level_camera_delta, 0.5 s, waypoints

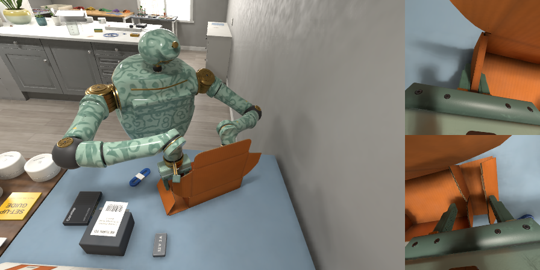R -67 613 461, 5 100 1, -90 5 -43, 69. L 174 666 548, 22 87 -43, -90 1 -43, 9. Base. Camera 690, 3 63 78, 100 -5 0

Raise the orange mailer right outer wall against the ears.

R431486459495500496494 L501510497499500500498 B500500500
